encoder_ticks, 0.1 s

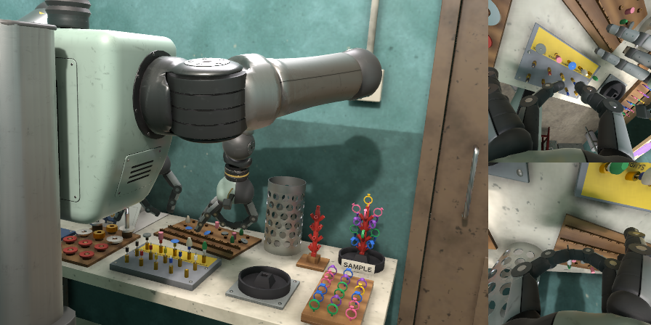R joints 100 31 -114 114 -62 -9 66, 500 -105 75, 18 9 -98, -27 96 4, 0, tips 0 -8 128, 23 87 141, 0 4 130, -23 87 141. L joints 114 23 -114 136 -55 -7 -43, 375 26 142, 15 -22 -96, 44 -86 26, 15, tips 0 17 145, 23 -102 129, 0 -16 146, -23 -102 129. Torso joints 723. Base. Camera -531 -540 500, 91 36 -22, 38 -92 5
3188,2399,750,3344,1337,1943,2794,0,0,-8,128,23,87,141,0,4,130,-23,87,141,3347,2312,748,3595,1420,1970,1555,15,0,17,145,23,-102,129,0,-16,146,-23,-102,129,723,0,0,2048

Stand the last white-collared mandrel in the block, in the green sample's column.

3207,2477,739,3427,1400,1893,2613,0,0,-6,127,23,86,141,0,1,128,-23,86,141,3343,2483,726,3579,1525,1999,1226,15,0,17,145,23,-102,130,0,-15,146,-23,-102,129,722,0,0,2048
